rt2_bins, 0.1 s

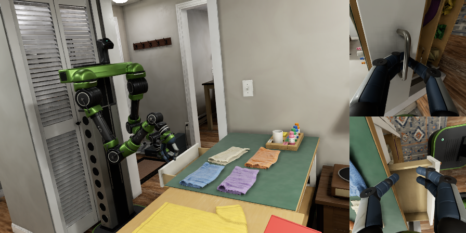R 525 -99 888, 1 0 -100, -100 5 -1, 36, tips 0 -27 145, 12 26 146, -12 26 147. L 379 164 725, 86 0 -52, -52 0 -86, 0, tips 0 1 144, 12 -5 145, -12 -3 146. Base. Camera 1378 -1254 1437, -55 81 -22, 83 54 -12

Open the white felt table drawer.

0 128 128 128 128 128 128 182 128 128 128 128 128 128 128 128 128 126 128 128 128 130 128 255 128 128 128 128 128 128 128 127 129 128 128 128
